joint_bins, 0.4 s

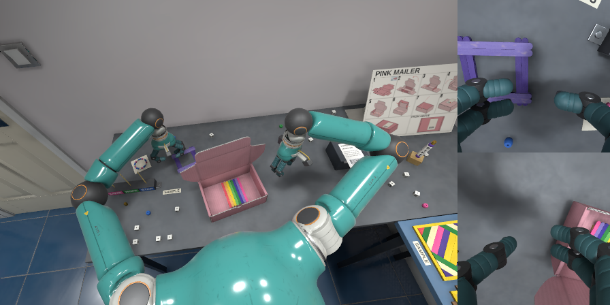R joints 77 97 -10 135 121 -108 -40, 329 -286 158, 0 0 -100, -33 95 0, 36, tips 0 -27 146, 12 26 146, -12 26 146. L joints 116 47 -65 79 91 -100 -28, 586 94 74, -1 1 -100, -7 100 1, 38, tips 0 28 130, 12 -27 130, -12 -27 131. Torso joints 340. Base. Camera 9 9 848, 54 -16 -83, -35 -93 -5

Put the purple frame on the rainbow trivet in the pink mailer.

128 128 128 128 128 128 128 71 128 128 128 128 128 128 128 128 128 110 112 121 117 110 147 127 77 128 128 128 128 128 128 128 128 128 128 128 128 128
